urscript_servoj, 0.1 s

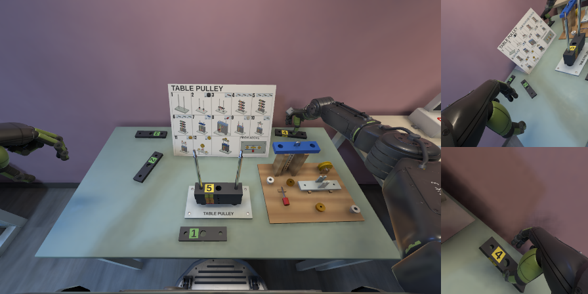R joints 76 33 -91 39 84 -38 5, 703 -344 44, 3 -4 -100, 100 7 2, 56, tips 15 11 124, 23 82 125, 6 82 125, -10 41 66, -22 39 59. L joints 103 108 -79 126 105 -75 -6, 313 396 277, 0 0 -100, -90 43 0, 53, tips 15 -13 124, 24 -81 125, 7 -81 125, -10 -40 66, -21 -39 59. Torso joints 337. Base. Head 0 49. Camera 100 1 584, 66 0 -75, 0 -100 0
servoj([1.3352, 0.5696, -1.5950, 0.6823, 1.4664, -0.6553, 0.0906]) # right
rq_move(106) # right
set_thumb([0.015, 0.011, 0.124]) # right
set_index([0.023, 0.082, 0.125]) # right
set_middle([0.006, 0.082, 0.125]) # right
set_ring([-0.010, 0.041, 0.066]) # right
set_little([-0.022, 0.039, 0.059]) # right
servoj([1.7998, 1.8786, -1.3710, 2.1908, 1.8355, -1.3089, -0.1003]) # left
rq_move(115) # left
set_thumb([0.015, -0.013, 0.124]) # left
set_index([0.024, -0.081, 0.125]) # left
set_middle([0.007, -0.081, 0.125]) # left
set_ring([-0.010, -0.040, 0.066]) # left
set_little([-0.021, -0.039, 0.059]) # left
set_torso([0.337])
set_base([0.000, 0.000, 0.0000])
set_head([0.0013, 0.8485])

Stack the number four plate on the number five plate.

servoj([1.3340, 0.5705, -1.5923, 0.6792, 1.4692, -0.6553, 0.0843]) # right
set_ring([-0.010, 0.040, 0.065]) # right
set_little([-0.021, 0.039, 0.059]) # right
servoj([1.7995, 1.8805, -1.3701, 2.1969, 1.8348, -1.3082, -0.0959]) # left
set_base([0.000, 0.000, -0.0003])
